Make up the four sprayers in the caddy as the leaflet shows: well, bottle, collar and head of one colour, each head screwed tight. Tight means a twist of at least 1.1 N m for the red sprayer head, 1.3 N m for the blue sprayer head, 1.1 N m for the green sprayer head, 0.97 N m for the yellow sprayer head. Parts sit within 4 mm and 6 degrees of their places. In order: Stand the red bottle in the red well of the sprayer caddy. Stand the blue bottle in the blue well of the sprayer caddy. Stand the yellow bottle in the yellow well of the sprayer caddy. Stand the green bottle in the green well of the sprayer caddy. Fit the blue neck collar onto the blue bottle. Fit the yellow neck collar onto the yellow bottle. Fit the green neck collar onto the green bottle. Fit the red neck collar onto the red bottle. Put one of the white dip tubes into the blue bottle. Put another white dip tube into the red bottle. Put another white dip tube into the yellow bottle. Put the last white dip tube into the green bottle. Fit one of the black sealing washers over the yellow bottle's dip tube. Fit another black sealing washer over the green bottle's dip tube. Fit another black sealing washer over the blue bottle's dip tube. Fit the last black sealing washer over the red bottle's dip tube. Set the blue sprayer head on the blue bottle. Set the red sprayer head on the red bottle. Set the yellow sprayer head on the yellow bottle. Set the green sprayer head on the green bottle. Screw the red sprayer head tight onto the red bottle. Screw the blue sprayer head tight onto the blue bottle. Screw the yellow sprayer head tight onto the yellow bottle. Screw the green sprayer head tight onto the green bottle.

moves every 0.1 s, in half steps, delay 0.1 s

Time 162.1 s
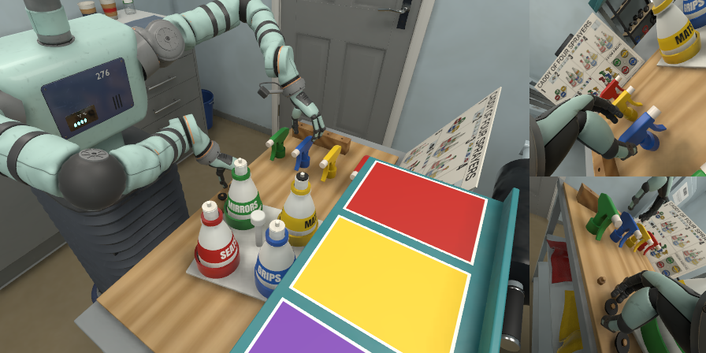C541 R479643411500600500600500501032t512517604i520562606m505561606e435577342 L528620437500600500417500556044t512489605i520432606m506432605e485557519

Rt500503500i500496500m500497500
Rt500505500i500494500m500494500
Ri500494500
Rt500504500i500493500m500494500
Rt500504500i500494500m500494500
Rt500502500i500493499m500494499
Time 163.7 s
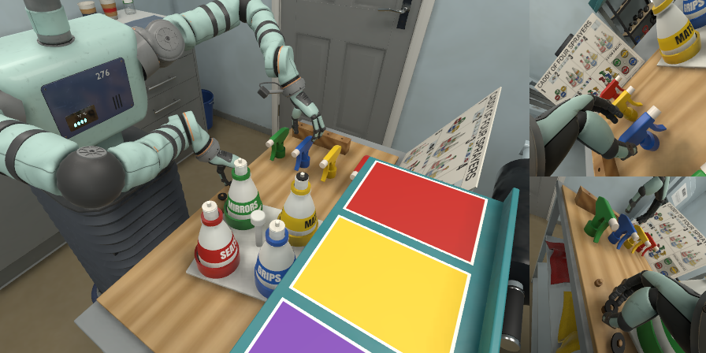C541 R479640411500600500600500501020t513522604i521553605m505554605e436575342 L528620437500600500417500556044t512489605i520432606m506432605e485557519

R500412493
R502404484
R507402474
R511404462
R512408453
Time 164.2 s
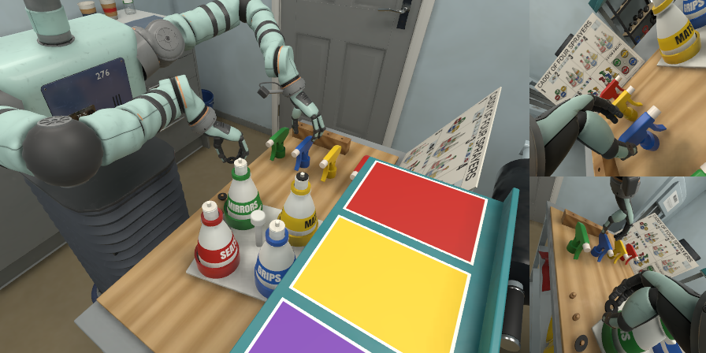C541 R480615407500600500600500501020t513522604i521553605m505554605e434560337 L528620438500600500417500556044t512489605i520432606m506432605e485557519

R515412450
R517416443
R518422437
R518436440
R515454447
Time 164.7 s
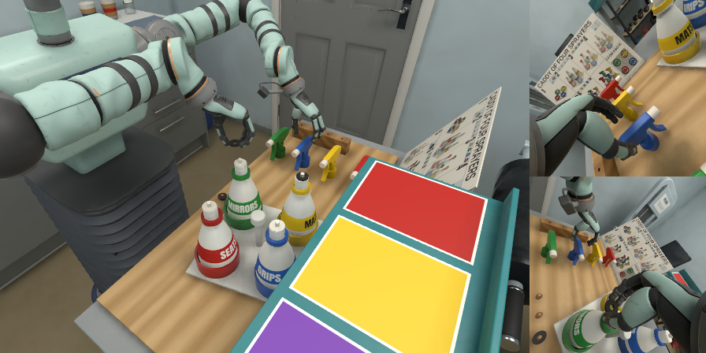C541 R485593391500600500600500501020t513522604i521553605m505554605e426547326 L528620437500600500417500556044t512489605i520432606m506432605e485557519

R509482463
R506506479
R502510492
hold
R496498501
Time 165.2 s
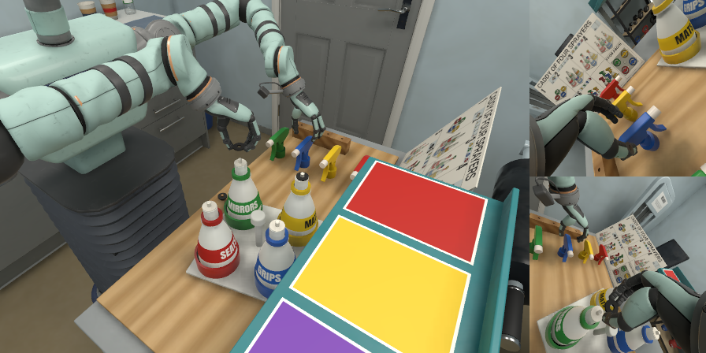C541 R488591384500600500600500501020t513522604i521553605m505554605e422547321 L528620437500600500417500556044t512489605i520432606m506432605e485557519

hold
hold
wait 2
R497506499
R496514501
R494522499
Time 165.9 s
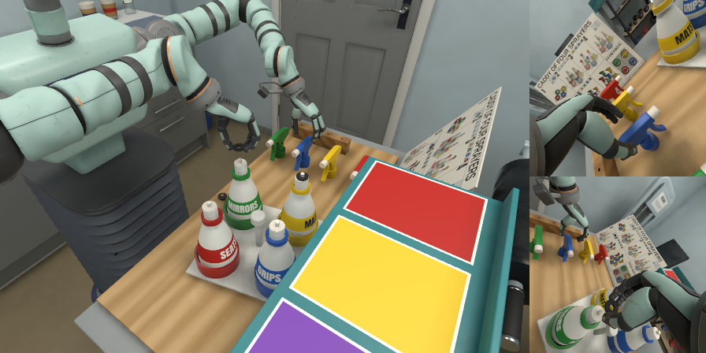C541 R488592384500600500600500501020t513522604i521553605m505554605e422547321 L528620437500600500417500556044t512489605i520432606m506432605e485557519

R496528498
R497524499
R497516499
R499512498
R499508498t499502500
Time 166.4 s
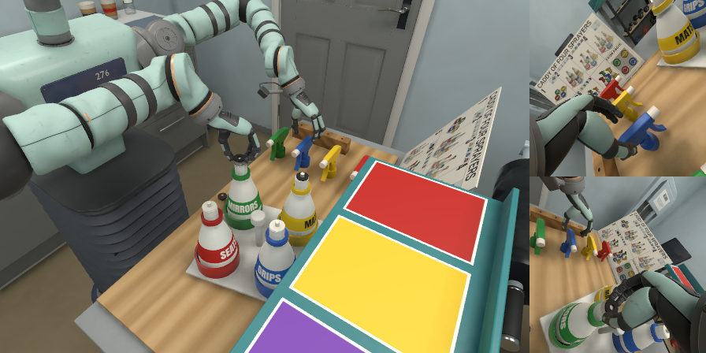C541 R488599384500600500600500501020t513522604i521553605m505554605e423551321 L528620437500600500417500556044t512489605i520432606m506432605e485557519

R496504498t500501500i500499500
Rt500499500i500501500m500501500
R497498499i500502500m500502500
Rt500498500i500503500m500503500
Rt500497500i500503500m500503500
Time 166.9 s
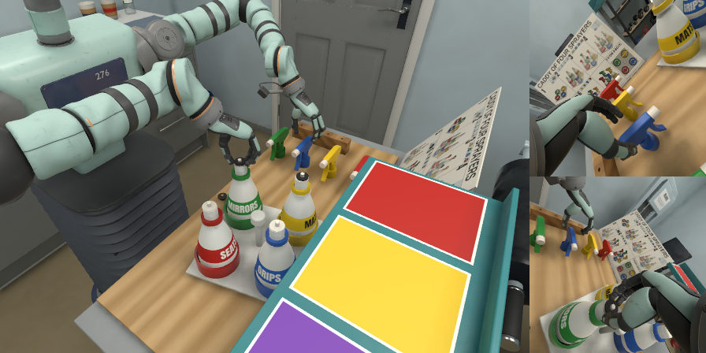C541 R488600384500600500600500501022t513520605i521554605m505555605e423552321 L528620437500600500417500556044t512489605i520432606m506432605e485557519

Rt500496500i500506500m500505500
Rt500498500
hold
hold
Rm500501500
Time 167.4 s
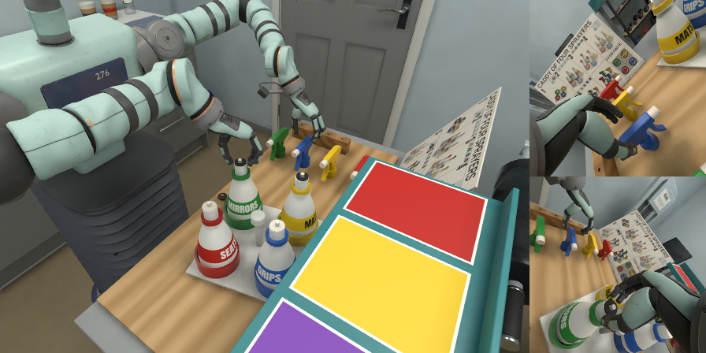C541 R488600384500600500600500501031t512517605i521561605m505561605e423553321 L528620437500600500417500556044t512489605i520432606m506432605e485557519

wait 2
R494474502
R488454508500494500500i499501500
R468466531500470500500
R449492553500444500500
R444528556502438499500
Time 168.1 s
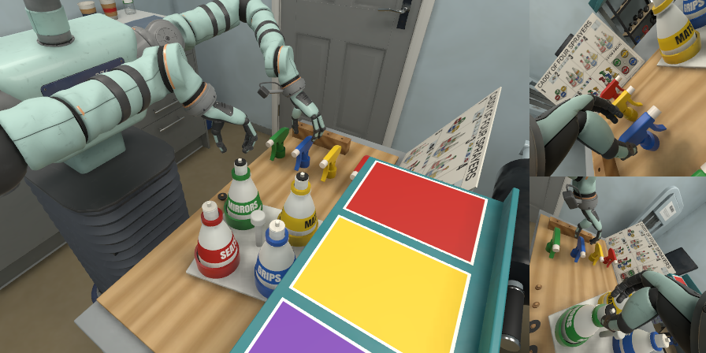C541 R483594389500600500598500517032t512517605i520562605m505561605e422550320 L528620438500600500417500556044t512489605i520432606m506432605e485557519

R447560554502442499500
R457582543501452502500
R467592534501466502500
R480596520500482500500
R488598508
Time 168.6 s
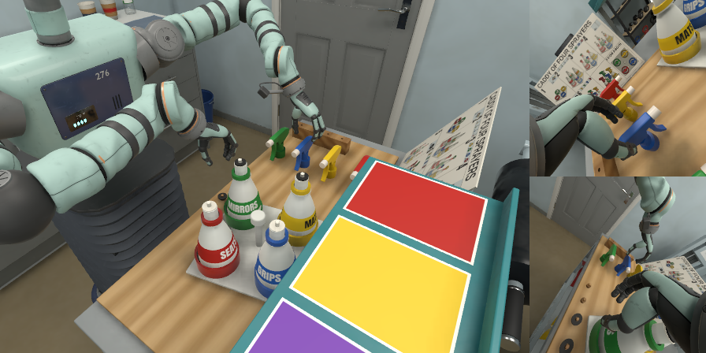C541 R472615401500600500582500558032t512517605i520562605m505561605e423567319 L528620437500600500417500556044t512489605i520432606m506432605e485557519

R496592501
R497578499
R496556498
R497536499
R497516499
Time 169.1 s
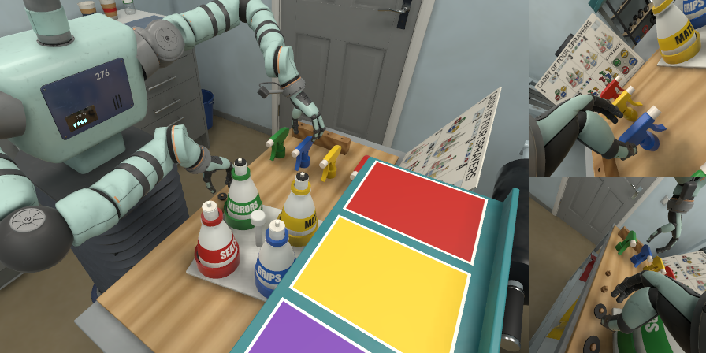C541 R472636401500600500581500559032t512517605i520562605m505561605e421585321 L528620437500600500417500556044t512489605i520432606m506432605e485557519

R497502499
R497498499
hold
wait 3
R497504499
R497514499
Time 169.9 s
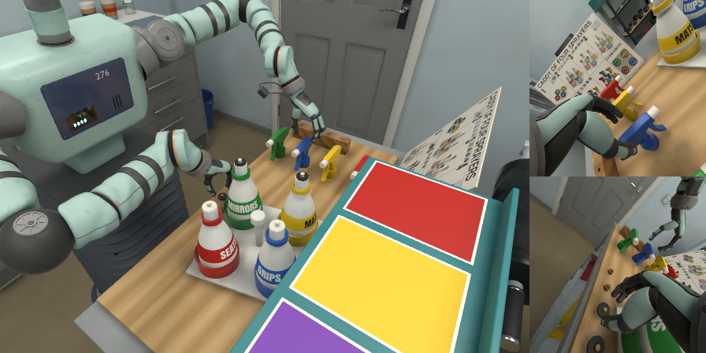C541 R472638401500600500581500558032t512517605i520562605m505561605e420587321 L528620437500600500417500556044t512489605i520432606m506432605e485557519

R498520501
R498522501
R497514499
hold
R497498499
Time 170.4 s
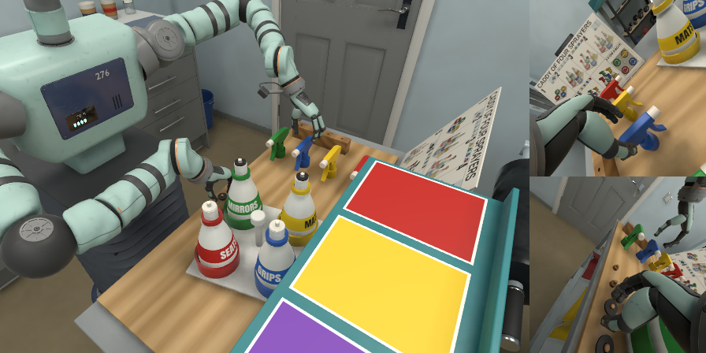C541 R472643401500600500581500558032t512517605i520562605m505561605e419591322 L528620437500600500417500556044t512489605i520432606m506432605e485557519

Rt500503500i500497500m500497500
Rt500505500i500495500m500495500
Rt500505500i500495500m500495500
Rt500505500i500495500m500495500
Rt500504500i500495500m500495500
Rt500504500i500494500m500495500
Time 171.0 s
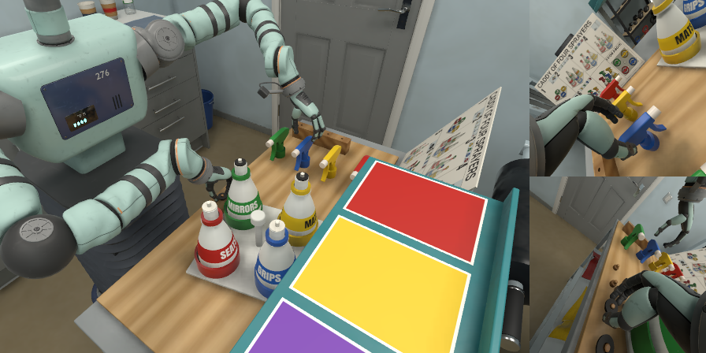C541 R472643401500600500581500558021t513522605i520556606m505556605e419591322 L528620437500600500417500556044t512489605i520432606m506432605e485557519

Rt500501500i500499500m500499500
Rt500503499i500499499m500500499
hold
Rt501503499
hold
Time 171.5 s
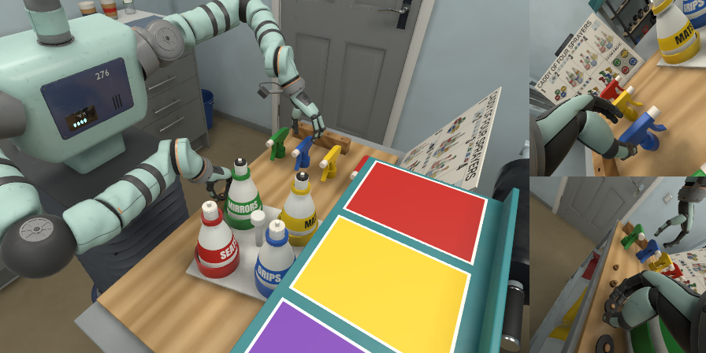C541 R472643401500600500581500558020t512523605i520555605m505555605e419591322 L528620437500600500417500556044t512489605i520432606m506432605e485557519

R497496499
R497488499
R497476499
R497454499
R497430499
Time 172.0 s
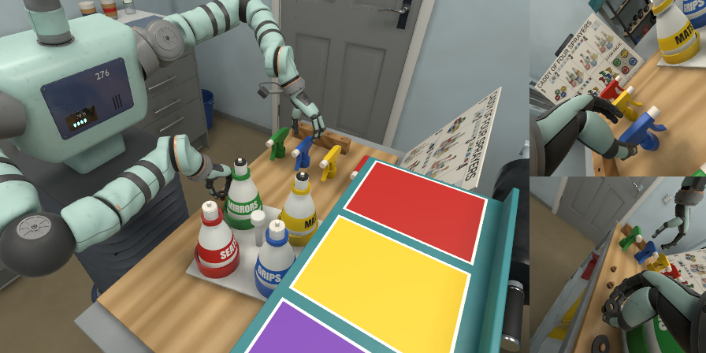C541 R472640401500600500581500558020t513523604i520556605m505555605e420589322 L528620437500600500417500556044t512489605i520432606m506432605e485557519

R497410499
R499400498
R504398488
R509398477
R516404466501502502500
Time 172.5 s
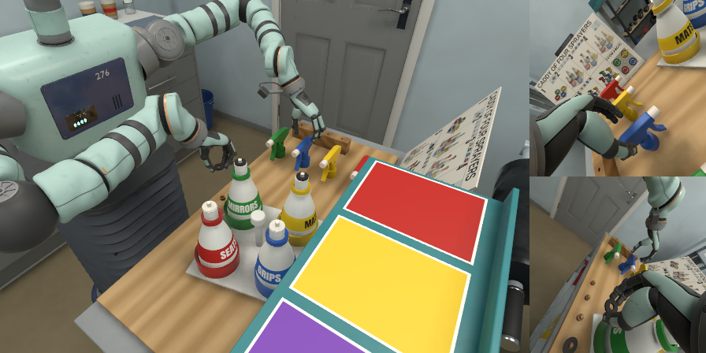C541 R473614399500600500581500558020t513523604i520556605m505555605e422572319 L528620438500600500417500556044t512489605i520432606m506432605e485557519

R523410456501504502500
R528418445500506500500
R535426436500506500500
R539436429500506500500
R540446423499506498500
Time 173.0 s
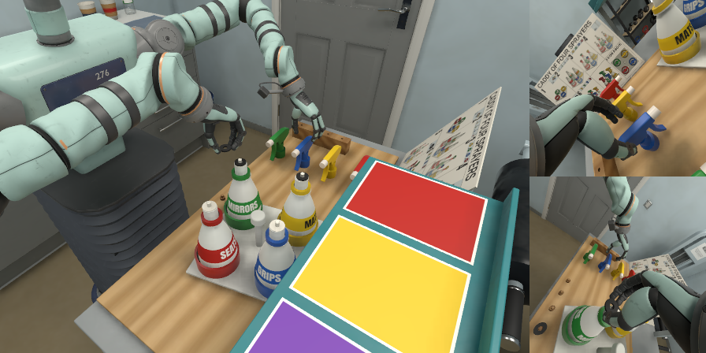C541 R481592385500600500584500555020t513523604i520556605m505555605e417556314 L528620437500600500417500556044t512489605i520432606m506432605e485557519

R542456419499508498500
R545466415500508500500
R546476414500508500500
R547484411499508498500
R547494411499508498500
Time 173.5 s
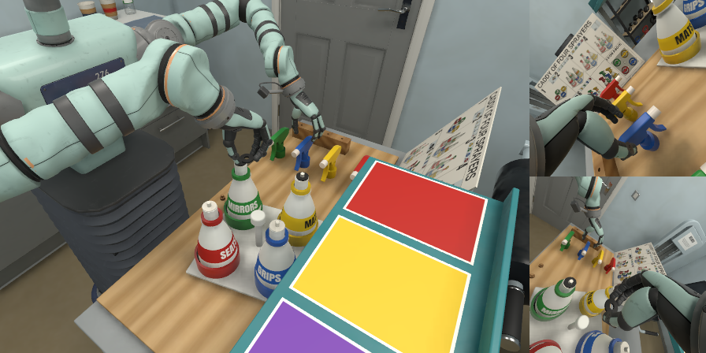C541 R495583362499600501587500549020t513523604i520556605m505555605e414553311 L528620437500600500417500556044t512489605i520432606m506432605e485557519

R546506414499508498500
R539522429499508498500
R529532442
R516534466
R506530487499502498500
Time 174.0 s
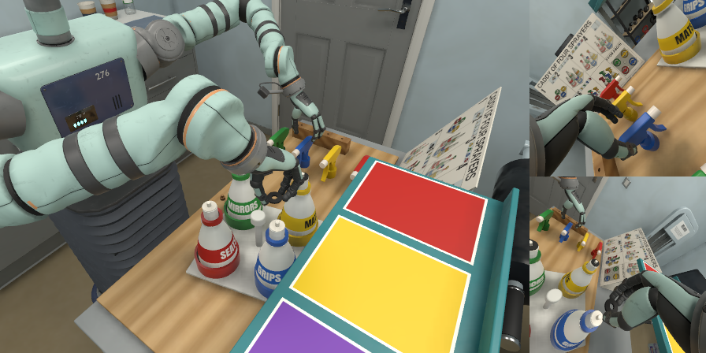C541 R506588342499600501590500544020t513523604i520556605m505555605e416558313 L528620437500600500417500556044t512489605i520432606m506432605e485557519

R499514498
R496502501
hold
R497498499
hold
hold
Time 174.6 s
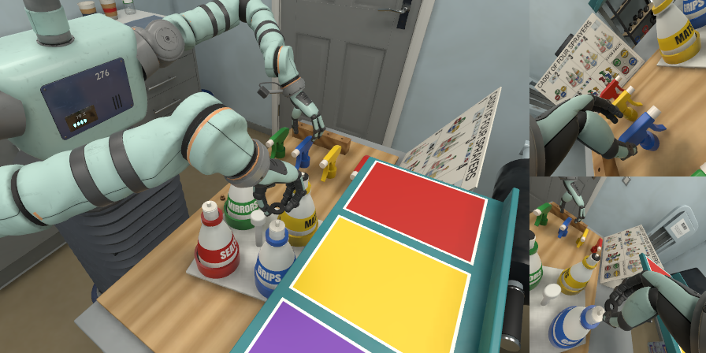C541 R507591341500600500590500544020t513523604i520556605m505555605e416561313 L528620437500600500417500556044t512489605i520432606m506432605e485557519

hold
R496504498
R497512495
R498522497
R497528499
R497524499
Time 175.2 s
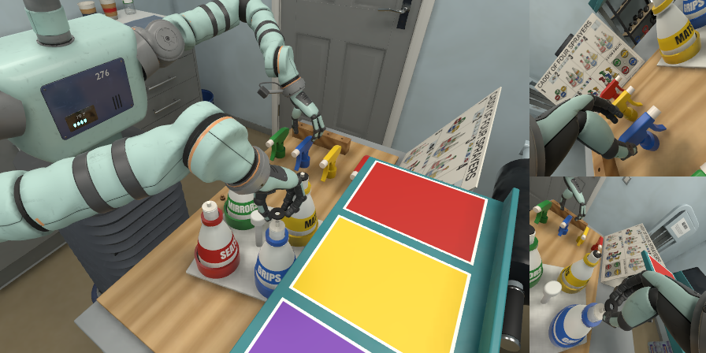C541 R507595340500600500590500543020t513523604i520556605m505555605e416563312 L528620437500600500417500556044t512489605i520432606m506432605e485557519

R497516499
R496512501
R496510501t500502500
Rt500501500i500499500
Rt500499500i500501500m500501500
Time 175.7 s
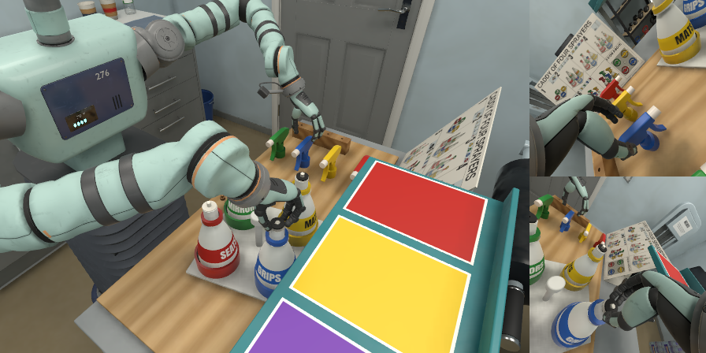C541 R507600340500600500590500544020t513523605i520555605m505555605e416566312 L528620437500600500417500556044t512489605i520432606m506432605e485557519

Rt500499500i500502500m500502500
Rt500498500i500503500m500503500
Rt500497500i500503500m500503500
Rt500496500i500504500m500504500
hold
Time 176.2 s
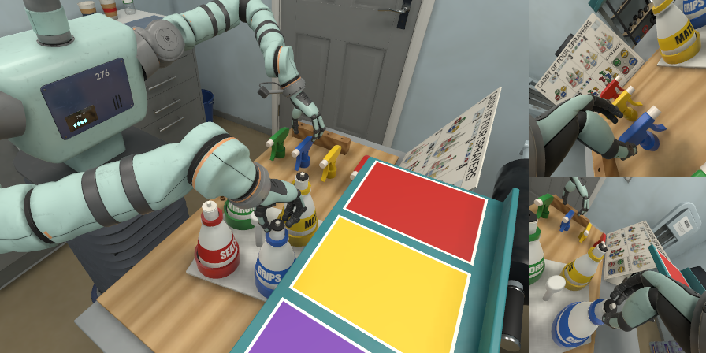C541 R507600340500600500590500544025t513521605i520558605m505557605e416566312 L528620437500600500417500556044t512489605i520432606m506432605e485557519

Rm500503500
hold
hold
hold
R493478504
R486456514
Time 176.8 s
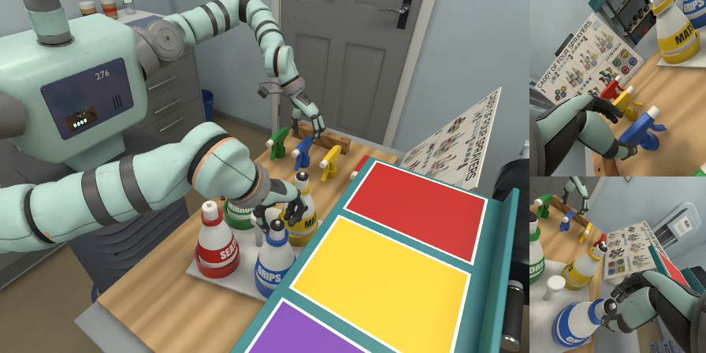C541 R507600341500600500590500544031t513518605i520561605m505561605e416566312 L528620437500600500417500556044t512489605i520432606m506432605e485557519

R468450535500498500500
R451452556500494500500
R440464569500492500500
R436476574501492502500
R434488575501492502500
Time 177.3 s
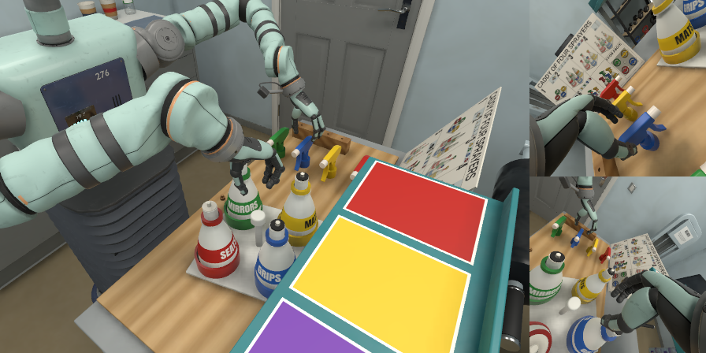C541 R496589354501600500588499547031t513518605i520561605m505561605e412559309 L528620438500600500417500556044t512489605i520432606m506432605e485557519

R434498578501492502500
R434508578501490502500
R436520576501490502500
R438532573501492502500
R440544569501492502500
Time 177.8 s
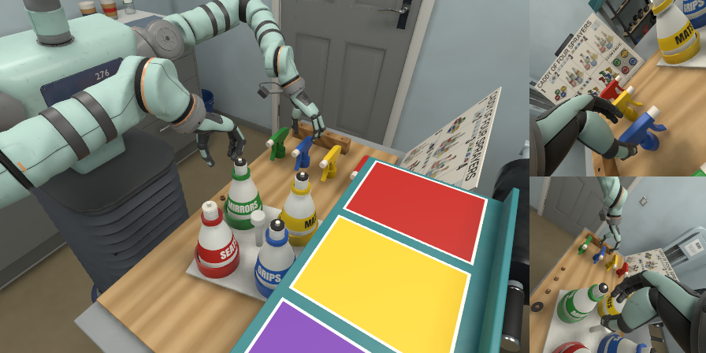C541 R479592375500600499584500554031t513518605i520561605m505561605e410557308 L528620437500600500417500556044t512489605i520432606m506432605e485557519

R447556561501492502500
R455568552
R464580540500496500500
R472588530
R482592517
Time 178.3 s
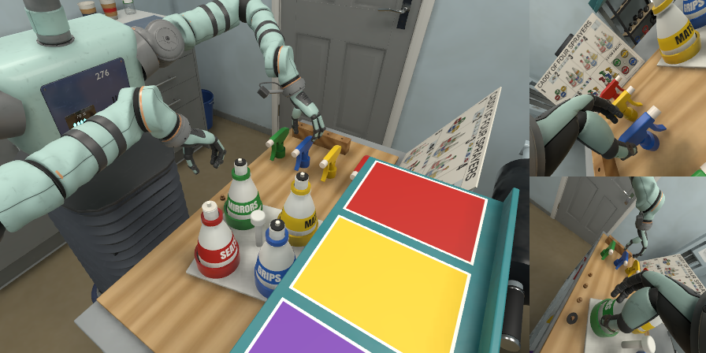C541 R467611390500600499581500558031t513518605i520561605m505561605e413565310 L528620437500600500417500556044t512489605i520432606m506432605e485557519

R490592507
R494584502
R496572501
R497552499
R497532499
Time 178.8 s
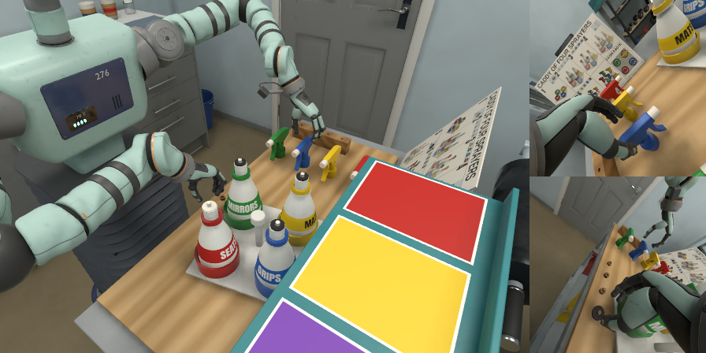C541 R465635391500600500581501558031t513518605i520561605m505561605e412584312 L528620437500600500417500556044t512489605i520432606m506432605e485557519

R497514499
hold
hold
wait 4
R497506499
R497514499
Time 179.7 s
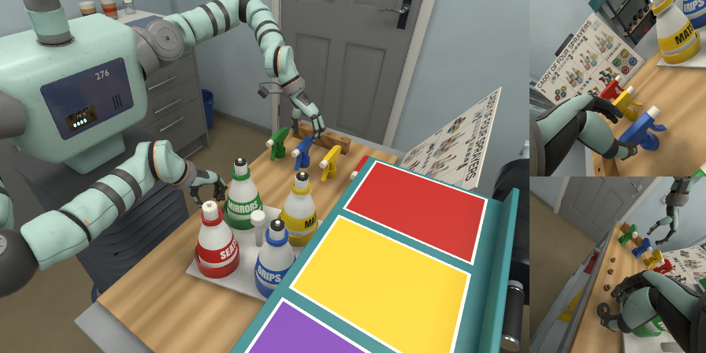C541 R465638391500600499581500558031t513518605i520561605m505561605e411588313 L528620437500600500417500556044t512489605i520432606m506432605e485557519

R498520501
R498522501
R497514499
hold
hold
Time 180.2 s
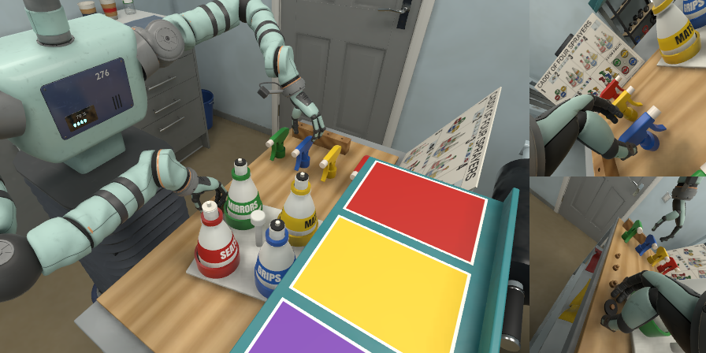C541 R465643391500600500581500558031t513518605i520561605m505561605e410591314 L528620437500600500417500556044t512489605i520432606m506432605e485557519

Rt500504500i500497500m500498500
Rt500506500i500495500m500495500
Rt500506500i500495500
Rt500505500i500495500m500495500
Rt500505500i500495500m500495500
Rt500499500i500499500m500495500
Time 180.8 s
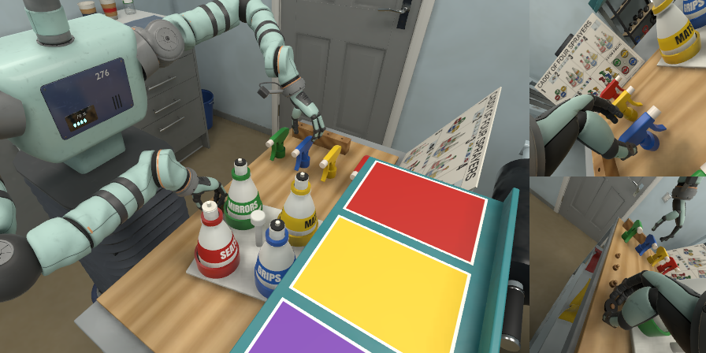C541 R465643391500600499581500558021t513523605i520556606m505556605e410592314 L528620437500600500417500556044t512489605i520432606m506432605e485557519

Rt500502500i500498500m500499500
Rt500504499
hold
Rt501506498i499497499
Rt501505499m500499499
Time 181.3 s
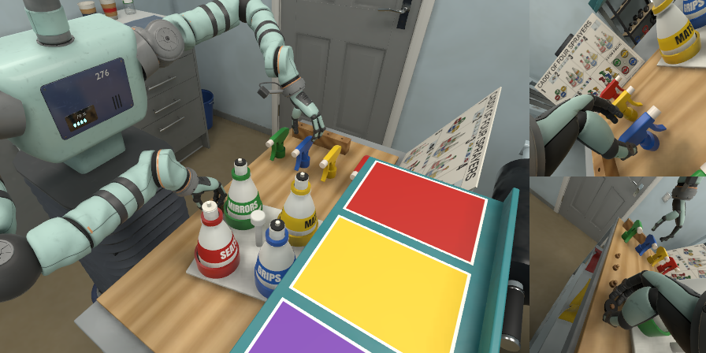C541 R465643391500600499581500558020t512523605i521555606m505555605e410591314 L528620437500600500417500556044t512489605i520432606m506432605e485557519

R497496499
R497488499
R497478499
R497456499
R497434499
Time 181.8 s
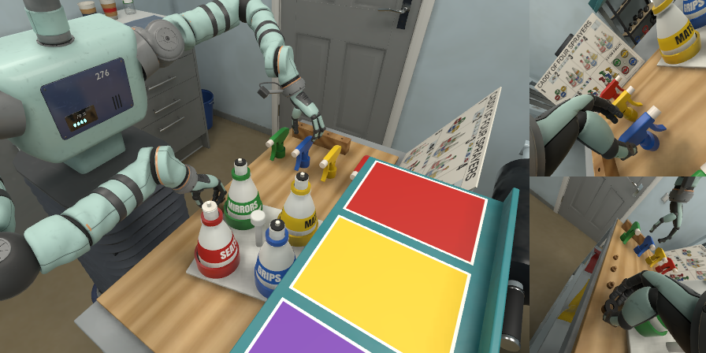C541 R465640391500600499581500558019t512523605i520555606m505555605e411590313 L528620437500600500417500556044t512489605i520432606m506432605e485557519

R499416496
R499406488
R503404476
R508408461
R512414449
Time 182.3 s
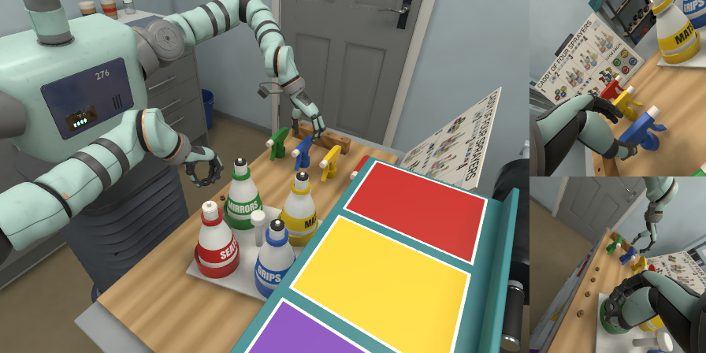C541 R466616387500600499581500558019t513524605i520555606m505555605e412573309 L528620438500600500417500556044t512489605i520432606m506432605e485557519

R513420441e467456476
R516428434e463464477
R517434428e466468482
R518442423500500500500
R519450420
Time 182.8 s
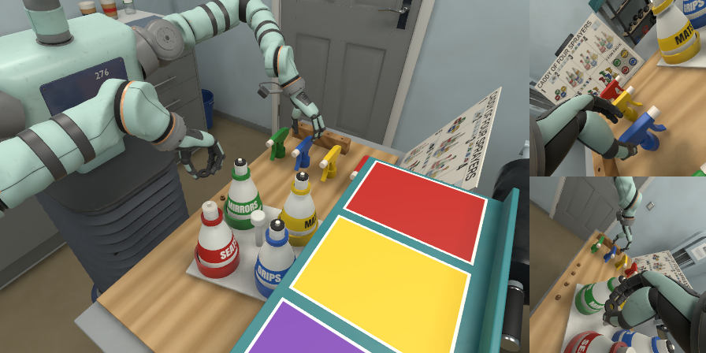C541 R471596369500600500581500558019t513524605i520555606m505555605e403560303 L528620437500600500417500556044t512489605i520432606m506432605e485557519

R518460426
R515474435500500500500
R507494457
R503510479
R501508490
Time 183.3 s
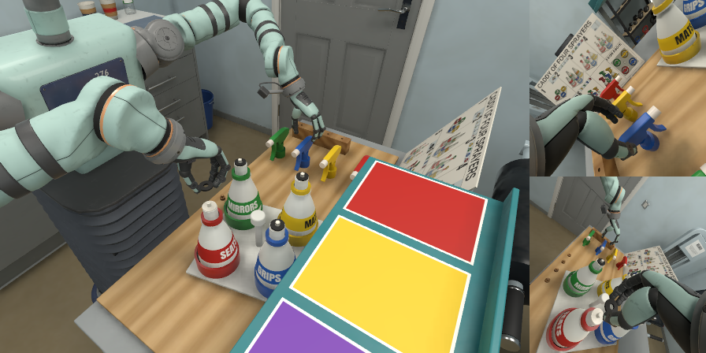C541 R476590353500600500581500559019t513524605i520555606m505555605e396558300 L528620437500600500417500556044t512489605i520432606m506432605e485557519

hold
hold
R497498502
hold
hold
hold
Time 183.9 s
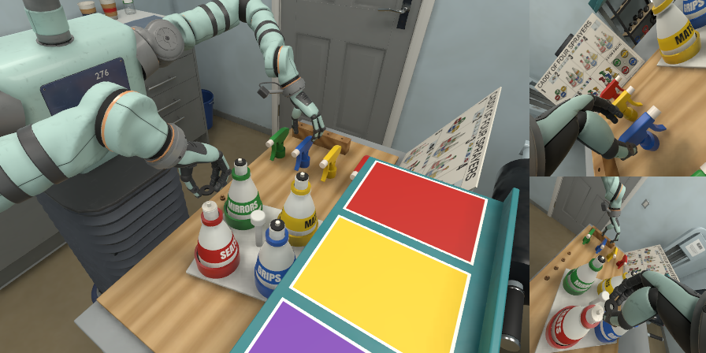C541 R476591352500600500581500558019t513524605i520555606m505555605e396559300 L528620437500600500417500556044t512489605i520432606m506432605e485557519

R496504501
R494512502
R494522499
R497530499
R497524499
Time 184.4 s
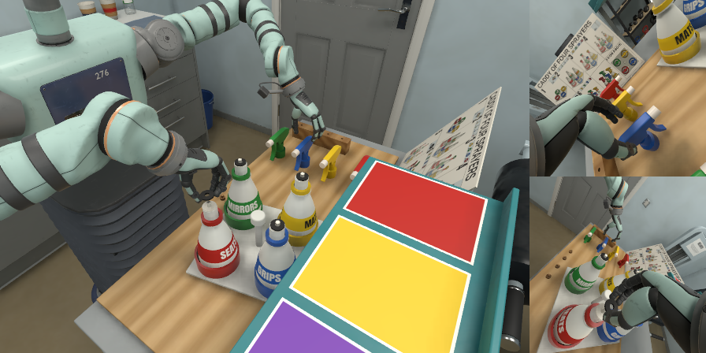C541 R476595352500600500581500558019t513524605i520555606m505555605e396560299 L528620437500600500417500556044t512489605i520432606m506432605e485557519

R497516499
R497512499
R499508498t500503499i500498499m500499500
R499504498t500501500i500499500
Rt500499500i500501500m500501500
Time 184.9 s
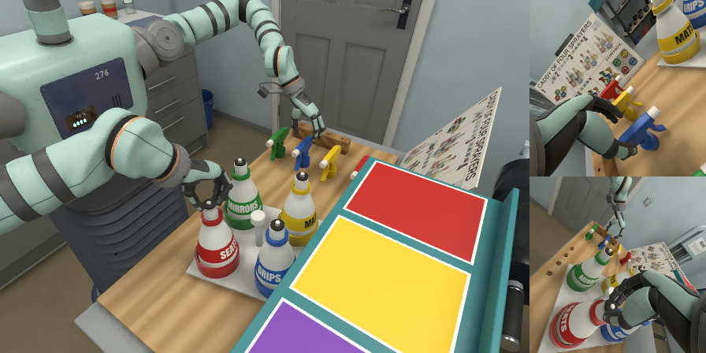C541 R476600352500600500581500558020t512523605i520555605m505555605e396564299 L528620437500600500417500556044t512489605i520432606m506432605e485557519

Rt500499500m500502500
Rt500498500i500502500m500503500
Rt500497500i500503500m500503500
Rt500495500i500505500m500505500
Rm500503500
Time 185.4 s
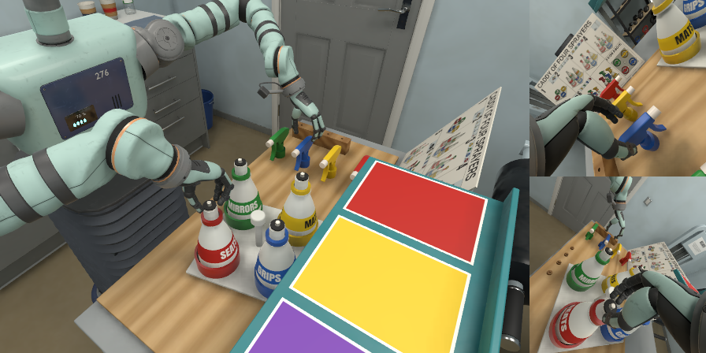C541 R476600352500600500581500558025t512521605i520558606m505558605e396564299 L528620437500600500417500556044t512489605i520432606m506432605e485557519

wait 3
Rt501500500
hold
hold
R491474494500502500500 L498502501
R482452483500508500500t500498500i500502500m500502500 L500510500
R462444461500526500500t500493500i500507500m500508500 L500522500
